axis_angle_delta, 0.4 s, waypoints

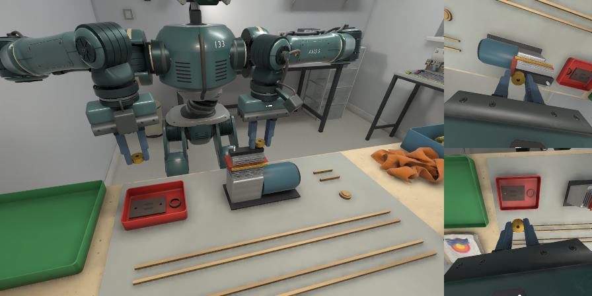R 481 -196 1017, -1 1 -100, -19 98 2, 23. L 452 91 993, 0 1 -100, 3 -100 -1, 31. Base. Camera 869 -106 1279, -81 19 -56, 23 97 0

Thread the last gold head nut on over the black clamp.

right position: 0.0 0.0 0.0; gripper: 1.4
left position: 0.0 0.0 0.1; rotation: -0.01 -0.01 1.00 49.6
base: 0.0 0.0 0.0
